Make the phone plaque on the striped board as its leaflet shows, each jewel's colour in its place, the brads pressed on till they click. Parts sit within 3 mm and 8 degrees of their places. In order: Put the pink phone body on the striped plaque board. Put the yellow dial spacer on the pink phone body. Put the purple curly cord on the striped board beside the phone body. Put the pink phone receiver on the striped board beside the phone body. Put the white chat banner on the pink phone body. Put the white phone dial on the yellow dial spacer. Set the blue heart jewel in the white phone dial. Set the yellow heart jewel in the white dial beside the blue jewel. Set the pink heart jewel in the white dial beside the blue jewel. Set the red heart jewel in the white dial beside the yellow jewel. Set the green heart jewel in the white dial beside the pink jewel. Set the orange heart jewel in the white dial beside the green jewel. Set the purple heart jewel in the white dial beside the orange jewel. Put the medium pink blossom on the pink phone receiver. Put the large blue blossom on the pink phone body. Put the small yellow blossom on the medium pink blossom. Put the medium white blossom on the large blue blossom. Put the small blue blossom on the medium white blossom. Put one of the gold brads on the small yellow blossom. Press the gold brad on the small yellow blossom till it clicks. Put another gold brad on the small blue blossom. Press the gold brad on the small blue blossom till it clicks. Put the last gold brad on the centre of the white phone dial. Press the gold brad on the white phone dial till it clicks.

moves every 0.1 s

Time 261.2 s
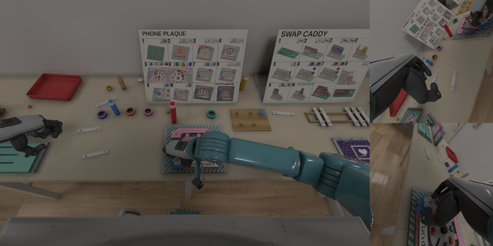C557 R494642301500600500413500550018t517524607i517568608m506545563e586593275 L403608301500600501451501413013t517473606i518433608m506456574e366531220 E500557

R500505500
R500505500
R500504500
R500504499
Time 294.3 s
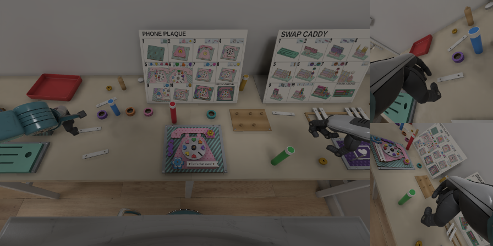C557 R598608303500600500449500586018t517524607i517570607m506544574e635522227 L397632328500600500559500419013t517473606i518433608m507457574e371554254 E500557

L499501500
L500500500500499500500
hold
L500500500500500500500
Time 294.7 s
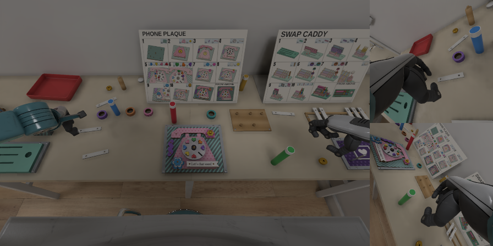C557 R598608303500600500449500586018t517524607i517570607m506544574e635522227 L397632328500600500560500420013t517473606i518433608m507457574e371555254 E500557

B500504497
B499514490
B497528482
L498501500 B497540474
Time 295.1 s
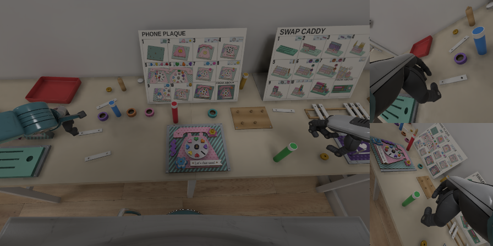C557 R598609303500600500449500586018t517524607i517570607m506544574e637522229 L397632328500600500560500420013t517473606i518433608m507457574e372555253 E500557

B497550467
B496556462
B496560460
B496561459
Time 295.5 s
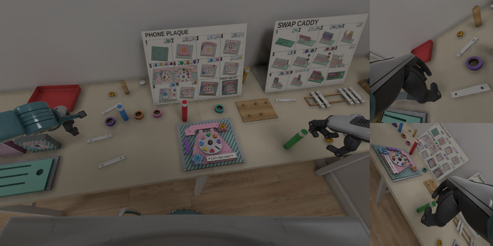C557 R598609303500600501449500586018t517524607i517570607m506544574e635522227 L397632329500600500560500420013t517473606i518433608m507457574e371555254 E500557

B496559460
B497554464
B497546469
B498536476
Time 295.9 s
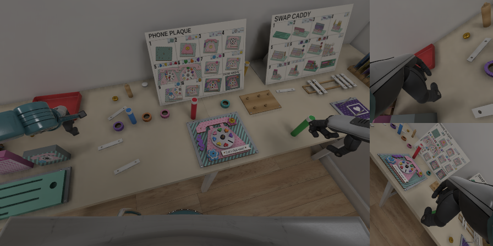C557 R598608303500600501449500586018t517524607i517570607m506544574e638522229 L397632328500600500560500420013t517473606i518433608m507457574e373555253 E500557

B498524483
B499511492
hold
hold
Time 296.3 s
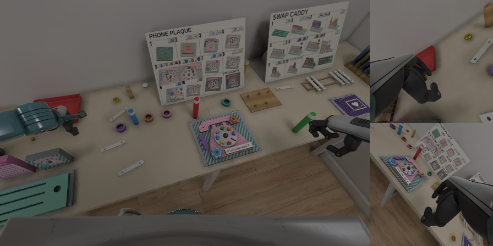C557 R598609303500600501449500586018t517524607i517570607m506544574e635522227 L397632328500600500560500420013t517473606i518433608m507457574e371555254 E500557

hold
hold
hold
hold
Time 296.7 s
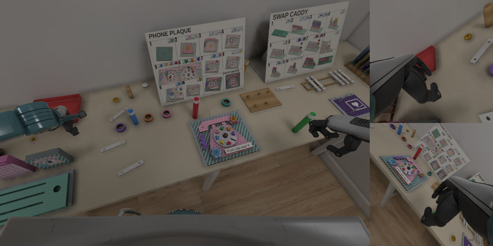C557 R598608303500600500449500586018t517524607i517570607m506544574e635522227 L397632328500600500560500420013t517473606i518433608m507457574e371555254 E500557

L495494500500498500500
L487489500500496500500
L476490500500492500500
L467495499500489500500
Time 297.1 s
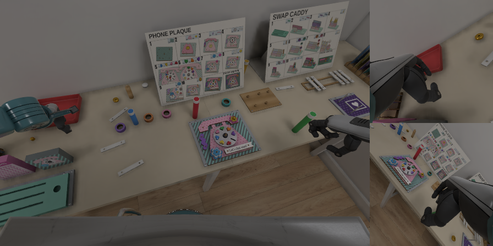C557 R598608303500600500449500586018t517524607i517570607m506544574e635522227 L390629328500600500566500425013t517473606i518433608m507457574e370552253 E500557

L458499499500486500500
L453502499500484500500
L450504500500483500500
L450506500500483501500
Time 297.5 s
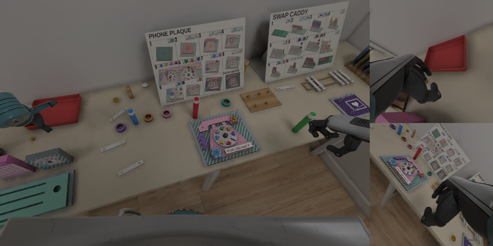C557 R598608303500600500449500586018t517524607i517570607m506544574e635522227 L372629328500600500580500440013t517473606i518433608m507457574e369551250 E500557

L450509500500483501500
L452511499500484500500
L458514499500486500500
L465516499500488501500
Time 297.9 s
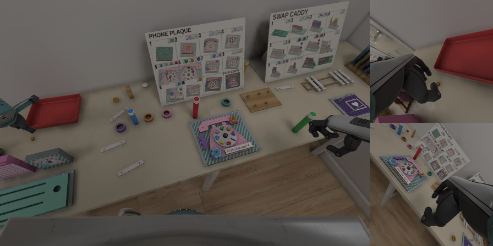C557 R598608303500600500449500586018t517524607i517570607m506544574e635522227 L352634327500600500592500460013t517473606i518433608m507457574e370553252 E500557

L477518500500492501500e506508511
L487518500501496501500
L495511501501498501500
L498505500
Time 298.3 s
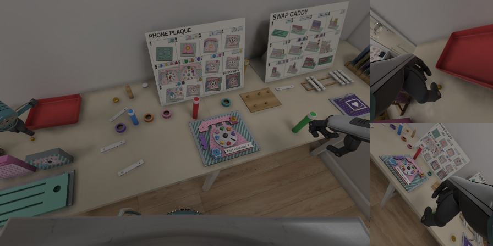C557 R598609303500600500449500586018t517524607i517570607m506544574e635522227 L345641327500600500595501468013t517473606i518433608m507457574e372556256 E500557

L500500500
hold
L500500499
L499504497
L498507495
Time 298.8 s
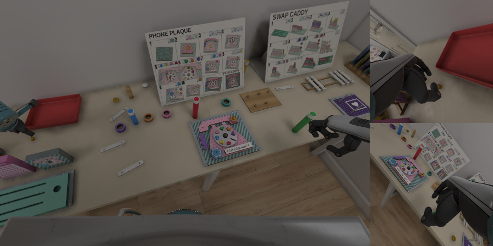C557 R598609303500600500449500586018t517524607i517570607m506544574e635522227 L345642327499600500595501468013t517473606i518433608m507457574e372557255 E500557

L497509494
L498510494
L499513496
L499515499
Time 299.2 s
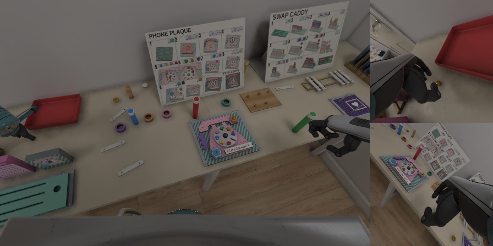C557 R598609303500600500449500586018t517524607i517570607m506544574e635522227 L344645325499600500595501468013t517473606i518433608m507457574e372558255 E500557

L500515500
L501512500
L500508500
L500506500
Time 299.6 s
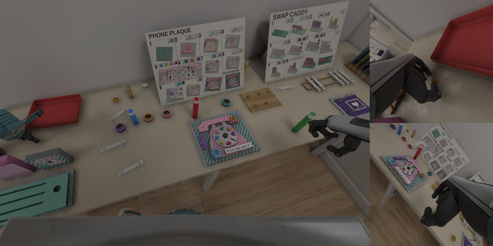C557 R598609303500600500449500586018t517524607i517570607m506544574e635522227 L344651325499600500595501468013t517473606i518433608m507457574e374561257 E500557

hold
L500502500
hold
Lt500496500i500505500
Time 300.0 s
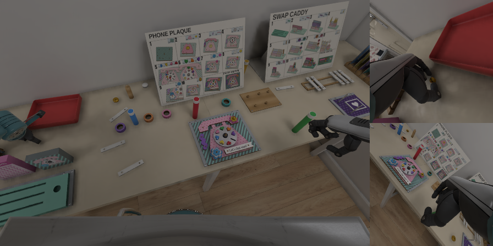C557 R598609303500600500449500586018t517524607i517570607m506544574e635522227 L344652325499600500595501468013t517473606i518433608m507457574e375562257 E500557

hold
Li500505500
Lt500498500i500505500
Lt500498500i500505500
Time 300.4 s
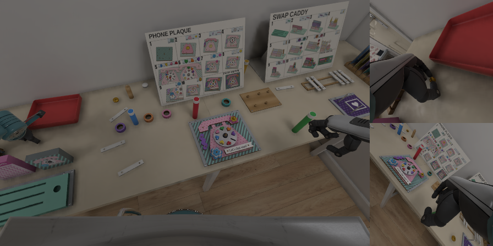C557 R598609303500600500449500586018t517524607i517570607m506544574e635522227 L344652325499600500595501468006t517469607i518439608m507457574e375562257 E500557

Lt500498500i500505500
Lt500497500i500505500
Lt501497498i501504498
Lt501493495i501507495m500500497
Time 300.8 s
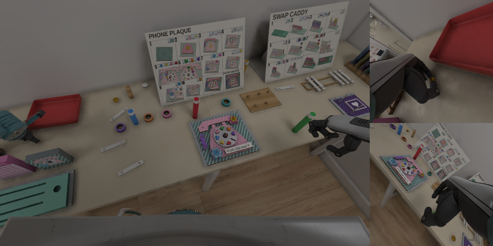C557 R598609303500600500449500586018t517524607i517570607m506544574e635522227 L344652325499600500595501468003t517467607i518443608m507457574e375562257 E500557

Lt502489493i503511492
Lm500500497
Lt501488495i502512494m500500497
Li498512493m500500497
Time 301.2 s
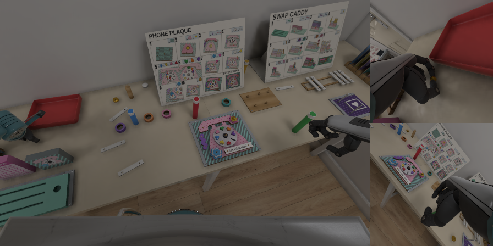C557 R598609303500600500449500586018t517524607i517570607m506544574e635522227 L344652325499600500595501468001t517466606i527444607m507457569e375562257 E500557

Lt501488494m500500497
Lt503489494i494509494m500500497
L500497500t504494497i493506496m500500497
L500492500t504495498i493505497m500500497
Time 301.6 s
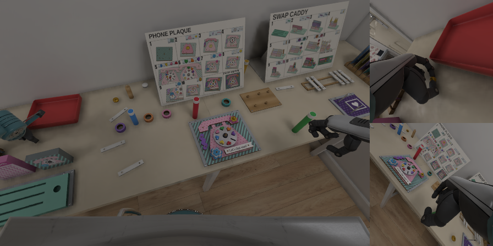C557 R598609303500600500449500586018t517524607i517570607m506544574e635522227 L344651325499600500595501468001t518466606i522443608m507457566e374562257 E500557

L502483500500501500500m500500497
L506474499500503500500i499506497m500499498
L516468499500506500500
L529467498500510499500t500494497m500498499
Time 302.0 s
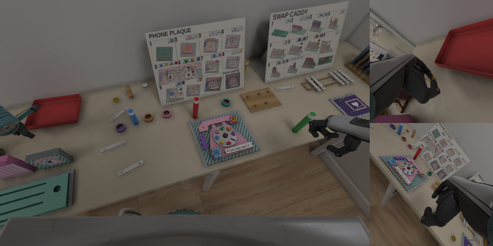C557 R598609303500600500449500586018t517524607i517570607m506544574e635522227 L349640324499600501593501462002t519466607i518443608m507456563e371556253 E500557

L541471497499514499500t500492496i501508496
L548478496499517500500t501491495i502509495
L552484496500518500500t501490495i502510495
L554488495500519499500t501489494i502511493
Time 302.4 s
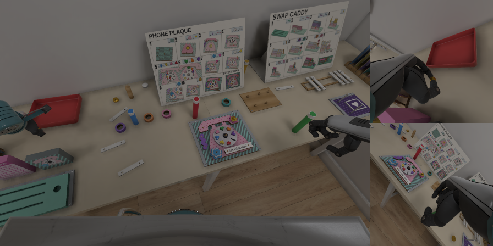C557 R598609303500600500449500586018t517524607i517570607m506544574e635522227 L370631323499600501581501441003t519466606i519443608m507455563e368550247 E500557

L554491495500519499500t501488494i502512493
L554494495499519500500
L554496496499519500500e501502505
L554497496500519499500e503503509
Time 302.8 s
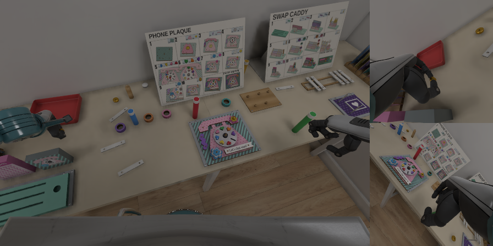C557 R598609303500600500449500586018t517524607i517570607m506544574e635522227 L390629321499600500563501423003t519466606i519443608m507455563e368550247 E500557

L554497496500519499500
L554498495500519499500
L555500495500519500500
L555500496500519500500
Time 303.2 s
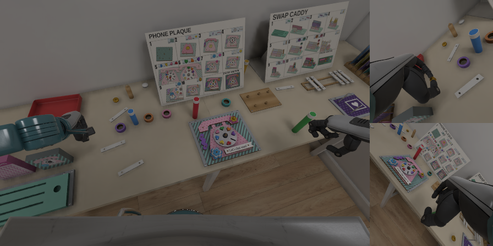C557 R598609303500600500449500586018t517524607i517570607m506544574e635522227 L416628319499600501536501407003t519466606i519443608m507455563e370554252 E500557

L554501496500519499500
L554501495500519499500
L554502495500519500500e516516523
L554502496500519500500e518516525
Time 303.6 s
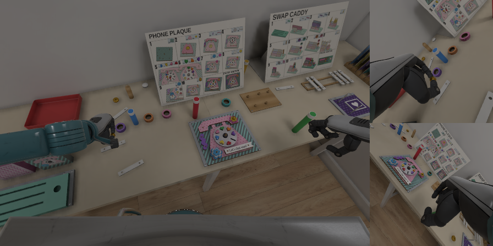C557 R598609303500600500449500586018t517524607i517570607m506544574e635522227 L439628318499600501509501400003t519466606i519443608m507455563e376562261 E500557

L554502496500519500500e520516525
L554503495499519500500
L554503496500519499500
L554504496500519499500
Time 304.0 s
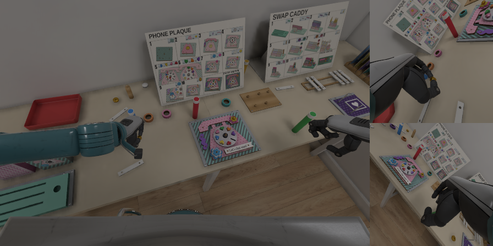C557 R598609303500600500449500586018t517524607i517570607m506544574e635522227 L462630316500600501480501402003t519466606i519443608m507455563e386569271 E500557

L554504495500519500500e530513525
L554504495500519500500e532510525
L554504496500519499500e534509523
L554505496500519499500e535508522
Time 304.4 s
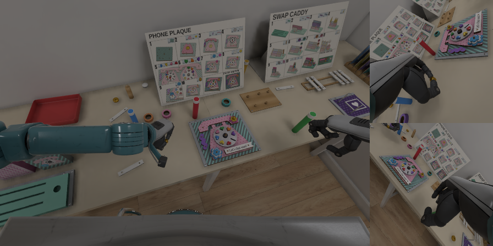C557 R598609303500600500449500586018t517524607i517570607m506544574e635522227 L486631314500600501454501411003t519466606i519443608m507455563e400574282 E500557

L554505496500519500500t500488494e537506521
L553506495500519500500e539505519
L553506495500519499500e540503516
L553508495500519499500e541501514
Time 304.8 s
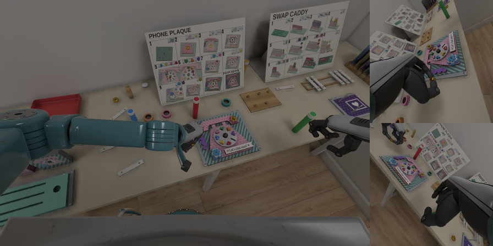C557 R598608303500600500449500586018t517524607i517570607m506544574e635522227 L509634313500600501431501428003t519466606i519443608m507455563e417576290 E500557

L550508496500518499500e541500512
L545509497500516499500e538500509
L536511497500512499500e531501505
L525512498500509500500
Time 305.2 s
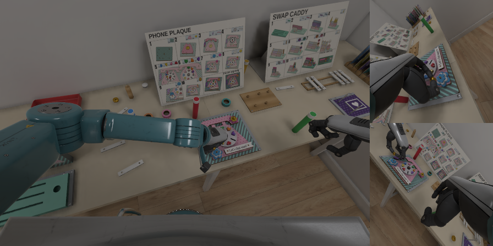C557 R598609303500600500449500586018t517524607i517570607m506544574e635522227 L526639311501600501417501444003t519466606i519443608m507455563e433576294 E500557

L514510499500505500500
L506505500
L501502499500501499500
hold
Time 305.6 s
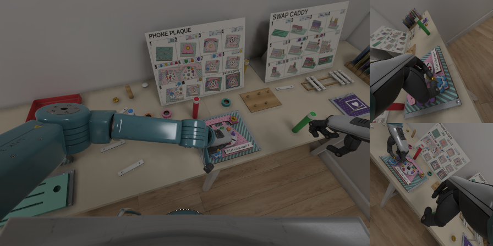C557 R598608303500600500449500586018t517524607i517570607m506544574e635522227 L529641311501600501415501447003t519466606i519443608m507455563e437576295 E500557

hold
L500501500
L501503500501500499500
L501505500502500498500
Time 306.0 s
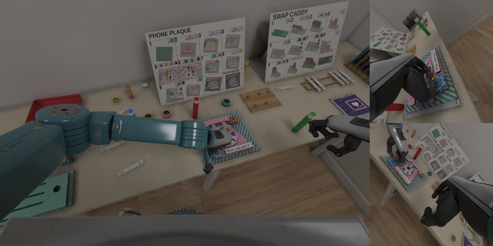C557 R598608303500600500449500586018t517524607i517570607m506544574e635522227 L529641311502600502415503448003t519466606i519443608m507455563e436577294 E500557

L500506500t500488494i502513492
L500505501
L500504501
L500504500
